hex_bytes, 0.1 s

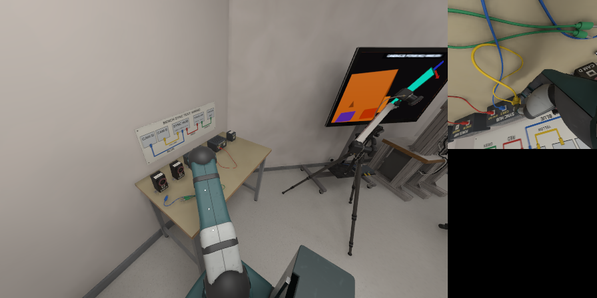R -152 735 798, 17 11 98, -61 79 2, 2, tips 15 34 124, 16 57 126, 6 45 63. Base. Head -53 34. Camera 826, 0 56 83, 100 0 0

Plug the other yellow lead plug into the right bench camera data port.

7768E17A67B27076F3FFF800800800800800800800800800800800800800800
